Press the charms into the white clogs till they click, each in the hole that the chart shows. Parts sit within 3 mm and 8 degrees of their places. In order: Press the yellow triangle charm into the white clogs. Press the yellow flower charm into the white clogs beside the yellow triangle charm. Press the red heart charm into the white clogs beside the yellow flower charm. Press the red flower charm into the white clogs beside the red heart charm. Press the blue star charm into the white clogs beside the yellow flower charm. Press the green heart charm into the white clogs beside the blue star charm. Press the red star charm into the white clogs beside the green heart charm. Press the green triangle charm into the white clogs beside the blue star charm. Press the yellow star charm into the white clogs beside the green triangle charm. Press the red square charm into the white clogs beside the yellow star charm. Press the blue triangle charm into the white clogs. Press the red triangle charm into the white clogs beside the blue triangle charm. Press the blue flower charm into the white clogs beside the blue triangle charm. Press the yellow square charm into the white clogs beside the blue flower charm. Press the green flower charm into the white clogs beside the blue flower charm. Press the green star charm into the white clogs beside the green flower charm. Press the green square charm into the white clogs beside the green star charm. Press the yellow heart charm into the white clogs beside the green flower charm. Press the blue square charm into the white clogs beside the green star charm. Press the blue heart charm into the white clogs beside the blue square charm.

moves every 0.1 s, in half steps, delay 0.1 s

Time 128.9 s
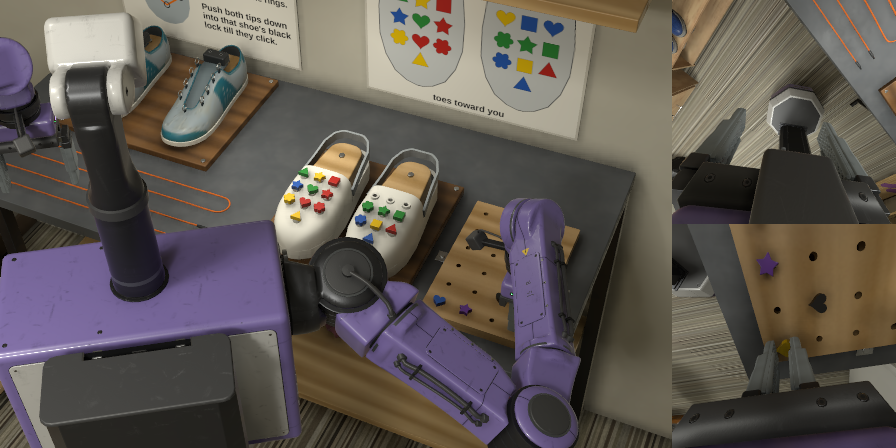C544 R561810509500600500543500590018e550762426 L376755539500600500599500515094e327685473

R441416565
R423426587
R412440599
R406448603
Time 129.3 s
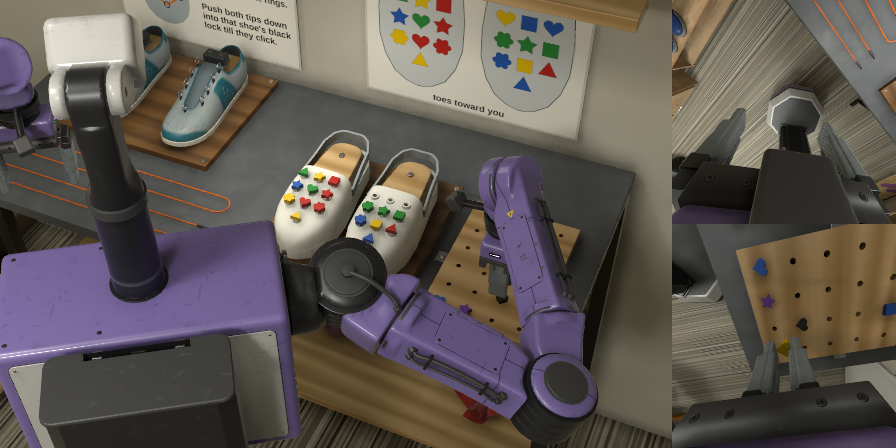C544 R551797519500600500543500590018e556757435 L376755539500600500599500515094e327685473

R403454607
R403458607
R402466608
R402472608
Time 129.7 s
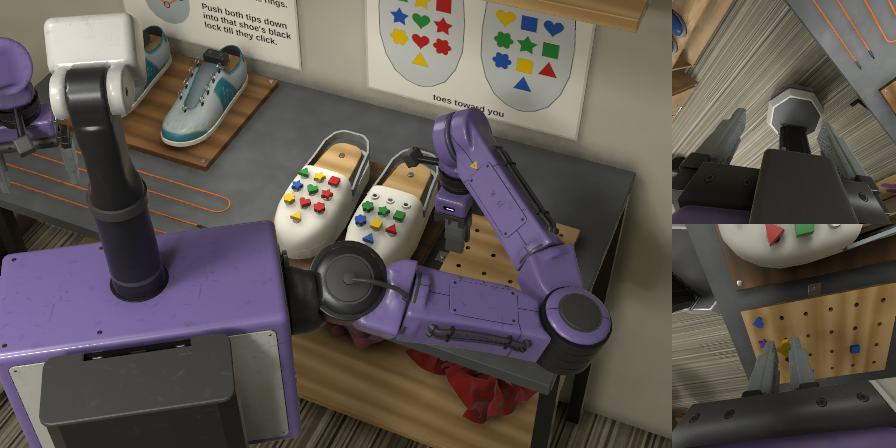C544 R535789536501600499543501590018e564752457 L376755539500600500599500515094e327685473

R402482611
R403488612
R405496611
R406500606503502503500
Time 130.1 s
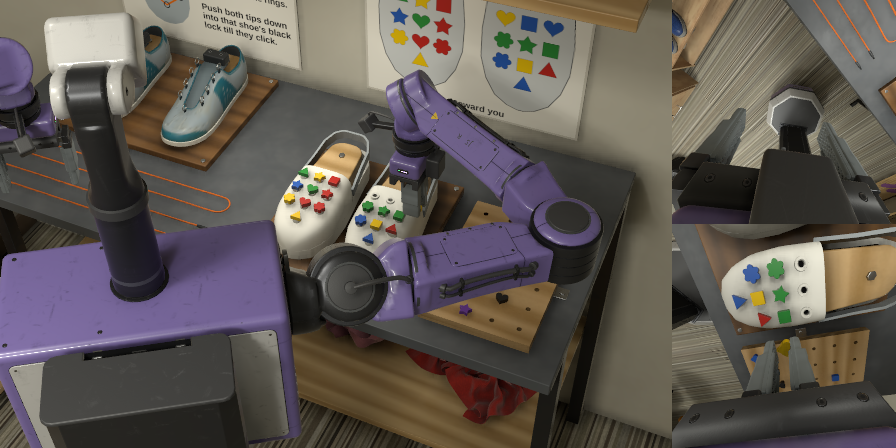C544 R519786554501600499543501590018e565735481 L376755539500600500599500515094e327685473

R416510591
R437522567
R463526540
R484520518
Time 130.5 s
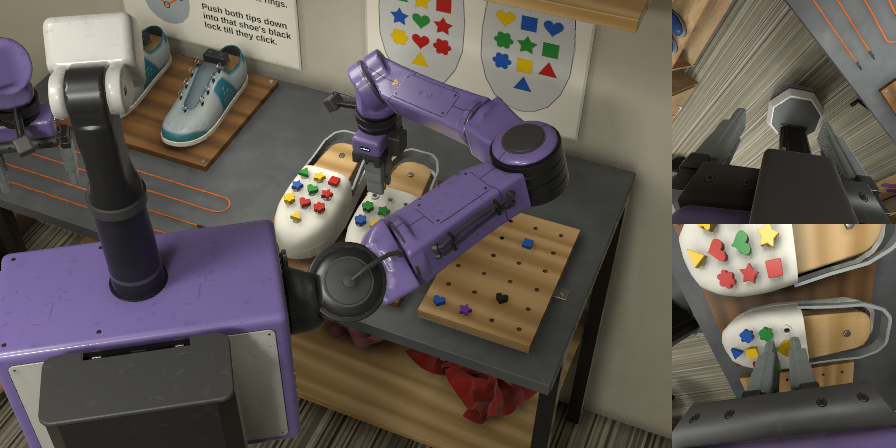C544 R506788567501600499544501590018e555719500 L376756540500600500599500515094e327685473

hold
R500502503
hold
hold
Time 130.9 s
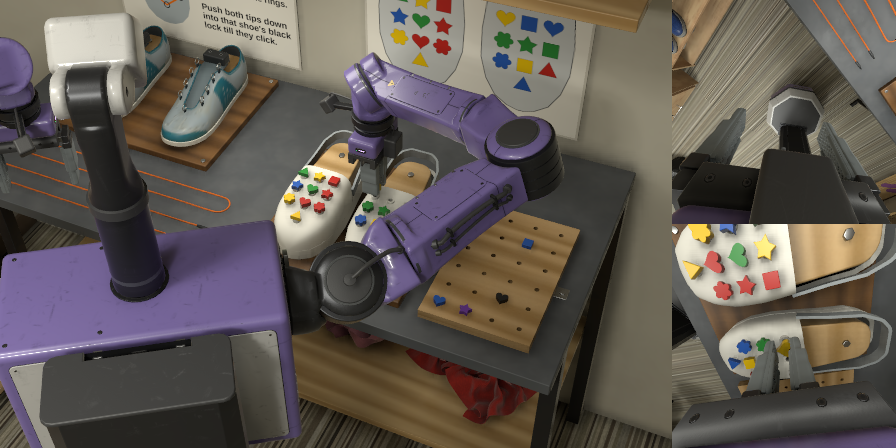C544 R505790569500600500544500590018e554718503 L376755539500600500599500515094e327685473

R500512500
R501522498
R501532498
R500532500
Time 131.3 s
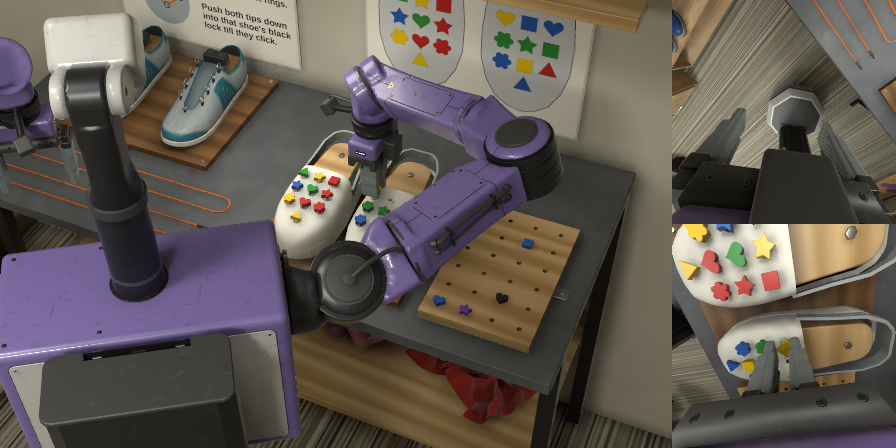C544 R505792569500600500544500590018e553719503 L376755539500600500599500515094e327685473

R500526500
hold
R500508500
R500498500
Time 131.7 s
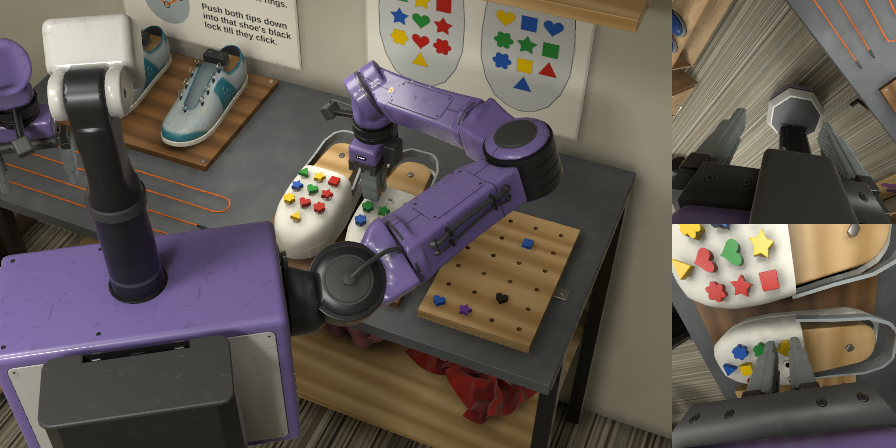C544 R505793569500600501544499590018e553719503 L376755539500600500599500515094e327685473

R500494500
hold
hold
hold
hold
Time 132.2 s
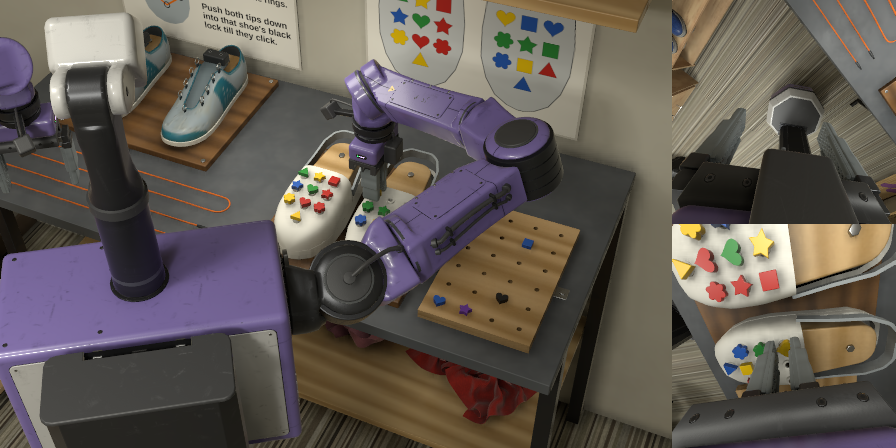C544 R505793569500600500544500590018e553719503 L376755540500600500599500515094e327685473

R500494500500500500512
hold
hold
hold
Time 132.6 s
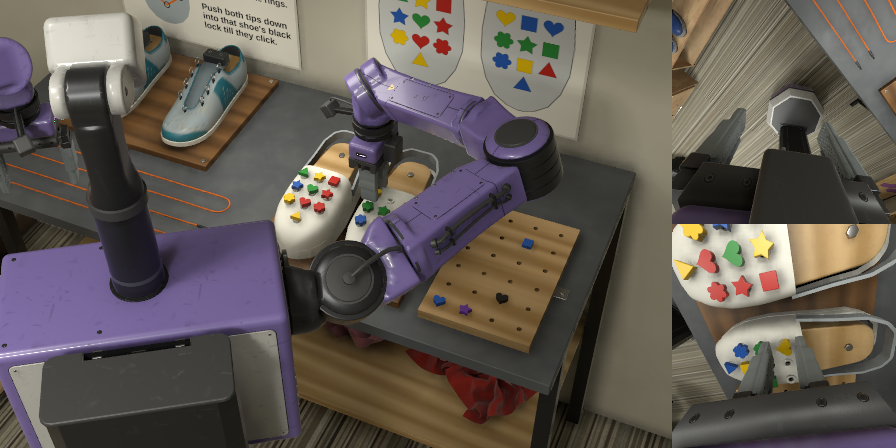C544 R505792569500600500544500590030e553719503 L376755539500600500599500515094e327685473

R501500498
R512486495
R531472492
R568470485
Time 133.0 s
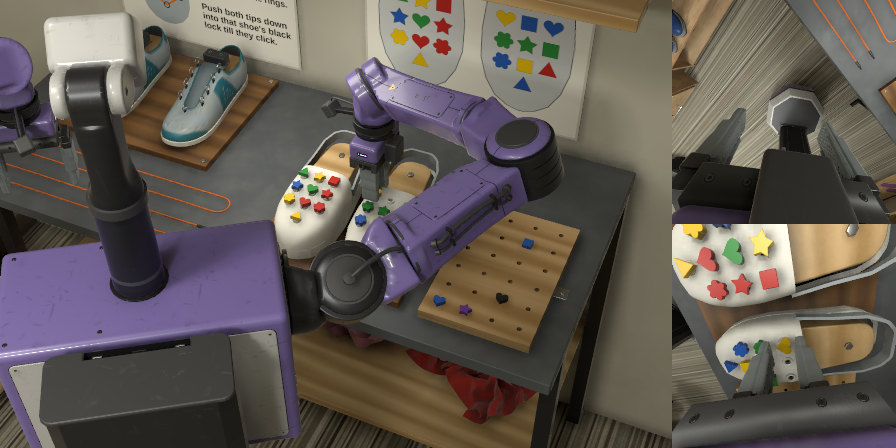C544 R506791569500600500544500590030e554719503 L376756540500600500599500515094e327685473

R605480477
R632492469
R643500465
R645510466
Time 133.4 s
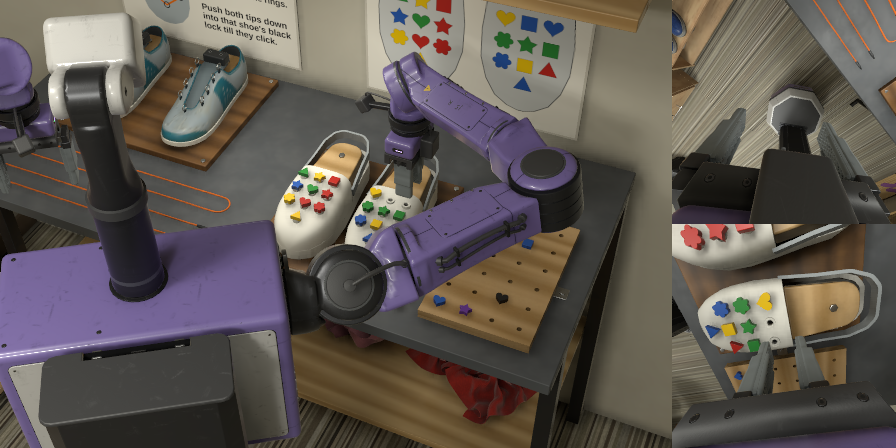C544 R522788565499600500544500590030e560724493 L376755539500600500599500515094e327685473

R642522467
R641534468
R638546468
R637556470
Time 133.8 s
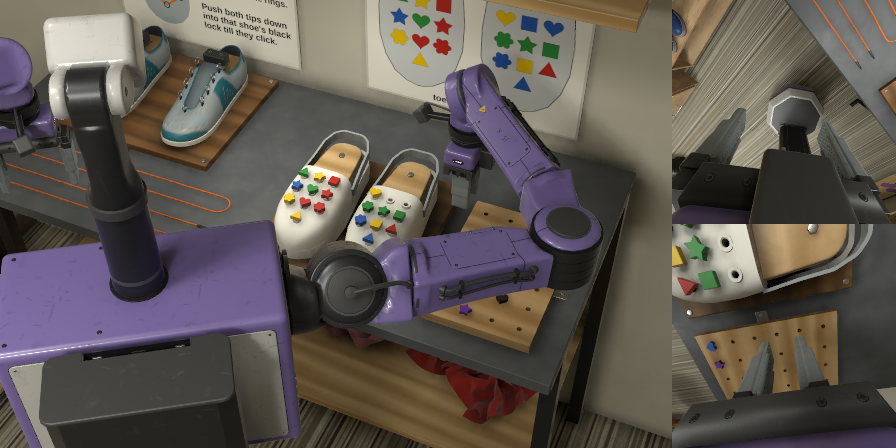C544 R545791561499600500543500590030e565737480 L376755539500600500599500515094e327685473

R631564470
R610578473
R586588479
R553584488
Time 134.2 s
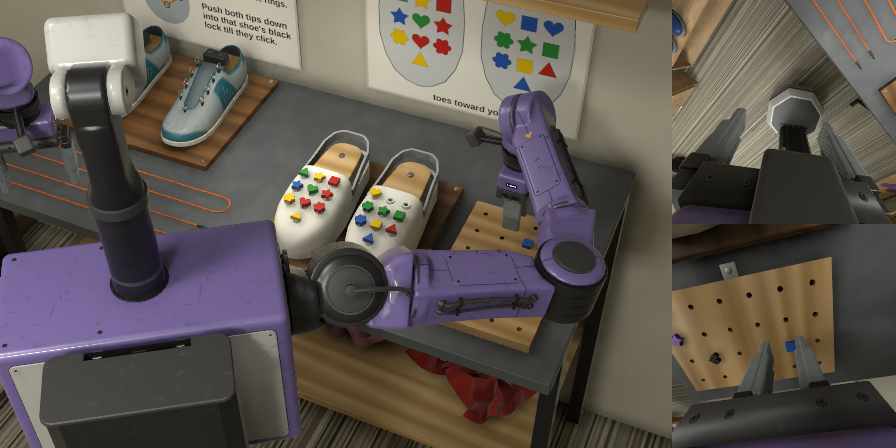C544 R566802557499600500544501590030e565746473 L376755539500600500599500515094e327685473

R526568494
R508540499
hold
R500504500
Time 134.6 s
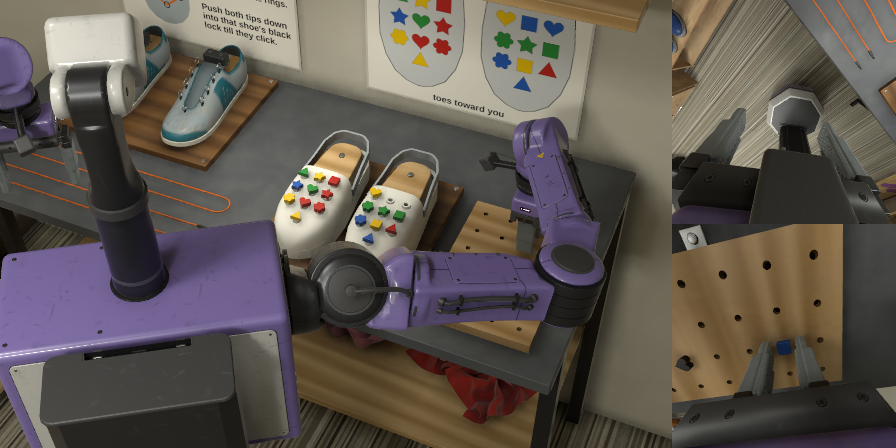C544 R570813555500600499544501590030e565747473 L376755540500600500599500515094e327685473

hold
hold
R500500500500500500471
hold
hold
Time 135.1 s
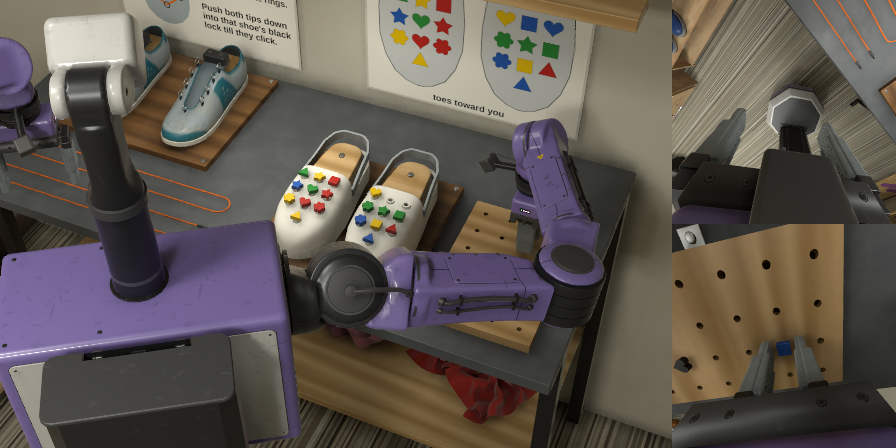C544 R570813555500600500544500590015e565747472 L376755539500600500599500515094e327685473

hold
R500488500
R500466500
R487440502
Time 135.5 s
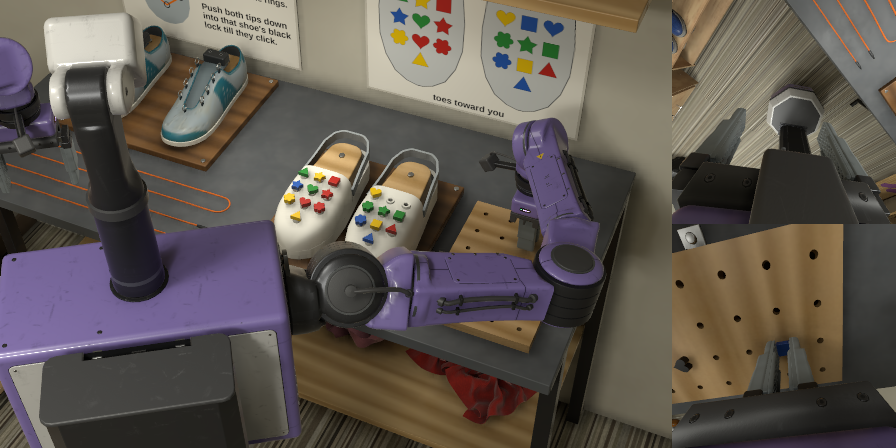C544 R570812556500600500544500590016e565747473 L376755539500600500599500515094e327685473

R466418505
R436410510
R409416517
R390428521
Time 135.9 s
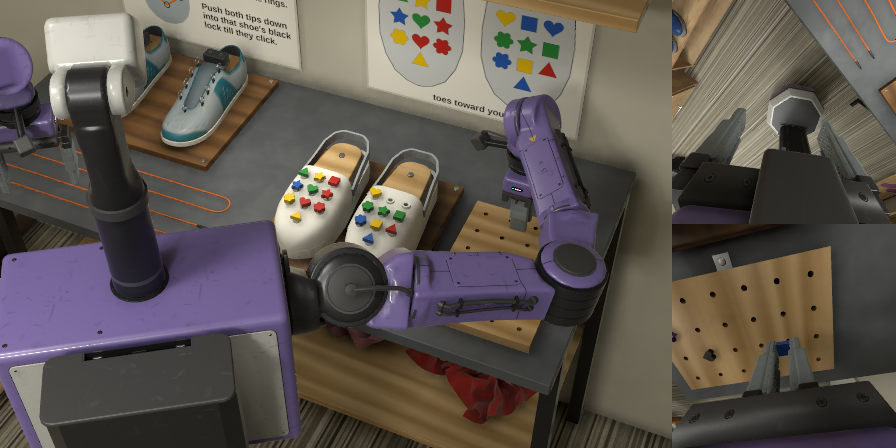C544 R565799557500600500544500590017e565746472 L376755539500600500599500515094e327685473

R380440523500500500500
R377448523
R374456524
R371466524
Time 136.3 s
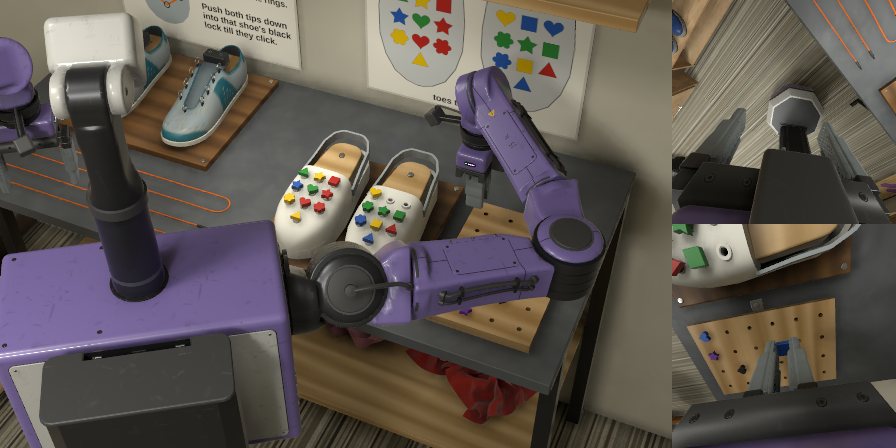C544 R545789560501600500544500590016e565740478 L376755539500600500599500515094e327685473

R367480526
R370492525
R373502525
R395510521
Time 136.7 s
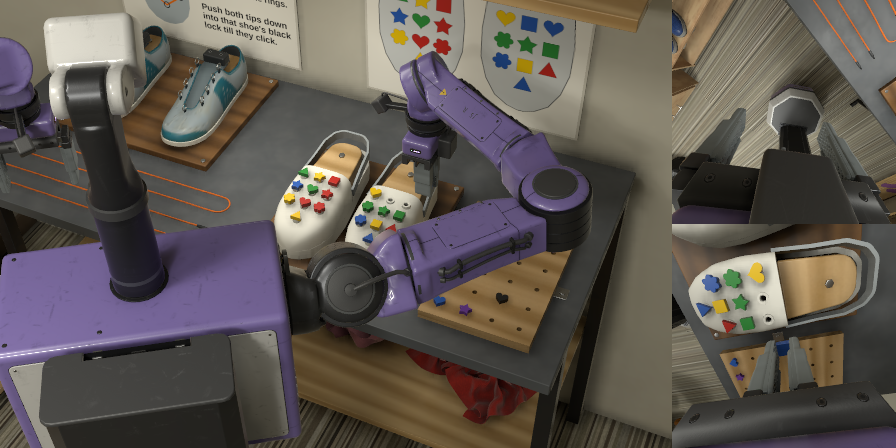C544 R524786564501600500544500590016e562727488 L376755539500600500599500515094e327685473

R424522514
R457524507
hold
hold
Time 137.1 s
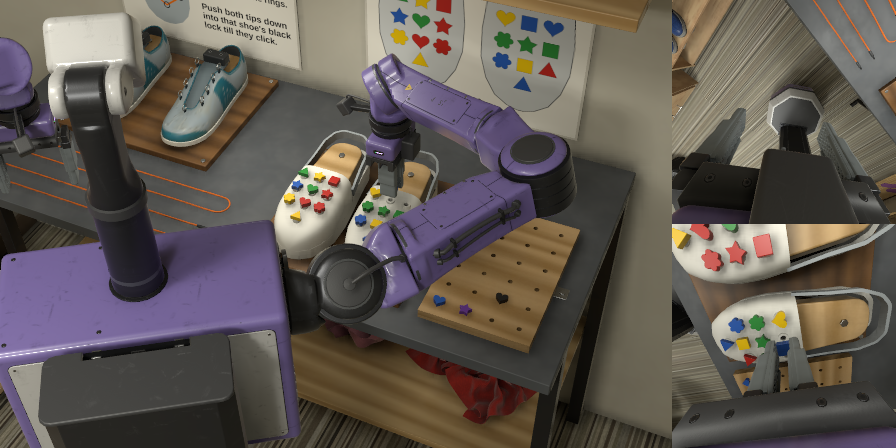C544 R512789566501600500543500590016e558720497 L376756540500600500599500515094e327685473

hold
hold
R500512500
R500524500
R500534500
